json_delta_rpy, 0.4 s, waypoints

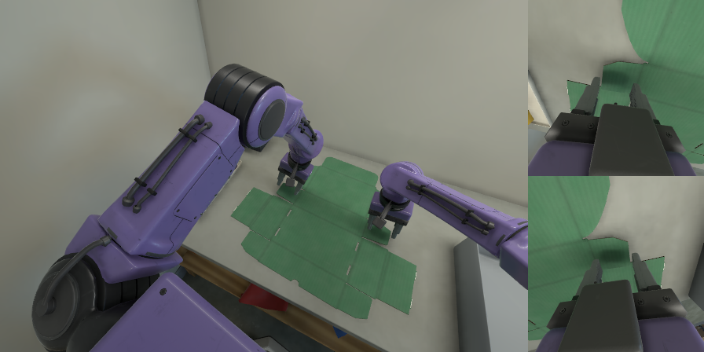R 588 -59 48, 1 -16 -99, 5 -99 16, 56. L 573 252 49, -1 16 -99, 5 -99 -16, 56. Base. Head 34 49. Camera 115 44 661, 55 37 -75, 56 -83 0

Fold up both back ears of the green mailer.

{"right": {"position": {"x": 1.4, "y": -20.4, "z": -26.0}, "rotation": {"roll": 21.6, "pitch": 1.0, "yaw": 0.1}}, "left": {"position": {"x": -1.5, "y": 20.9, "z": -27.4}, "rotation": {"roll": -21.8, "pitch": -1.1, "yaw": 0.0}}, "base": {"forward": 0.2, "left": 0.0, "turn_left": 0.0}, "head": {"pan": -0.1, "tilt": 0.0}}
